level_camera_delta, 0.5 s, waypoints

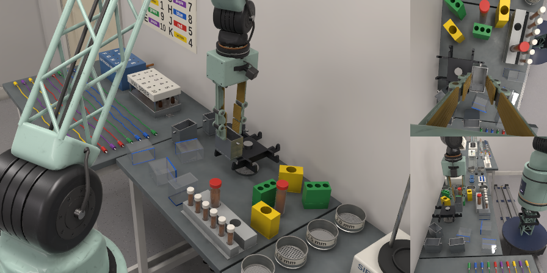R 75 732 1183, 0 100 0, -82 0 -57, 43. Camera 913, 0 54 84, 100 -1 0

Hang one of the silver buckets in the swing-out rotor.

R500518500500500500492
